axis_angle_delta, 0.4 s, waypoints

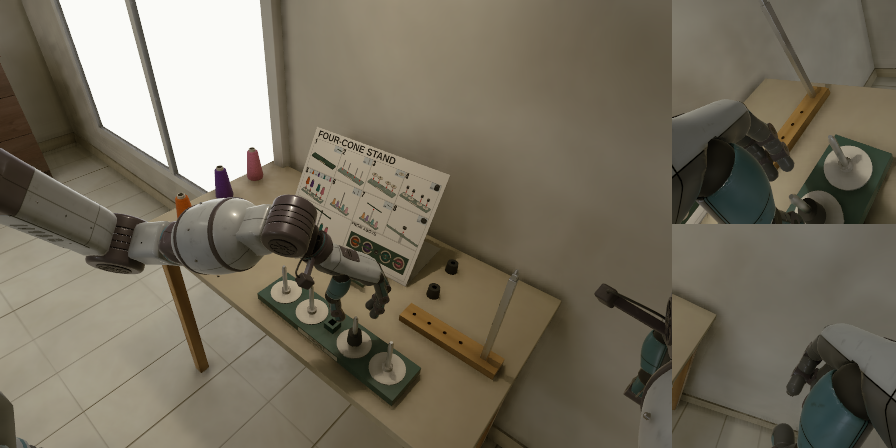R 776 -497 243, -1 -1 -100, 100 0 -1, 20, tips 24 30 133, 25 87 135, 9 54 93. L 588 -73 130, 0 -4 -100, -93 36 -2, 47, tips 21 -24 153, 34 -91 155, 9 -91 154. Base. Camera 204 -492 789, 49 62 -61, 79 -61 1

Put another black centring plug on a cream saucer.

right position: 0.0 0.1 -0.1; gripper: 2.2; thumb: 0.0 -0.1 0.0; index: 0.0 0.0 0.1; middle: 0.0 0.0 -0.1
left position: 6.0 0.2 2.6; rotation: 0.58 0.81 0.00 0.9; gripper: 4.7; thumb: 0.0 0.0 0.0; index: 0.0 0.1 0.0; middle: 0.0 0.1 0.0
base: 0.1 0.0 0.0
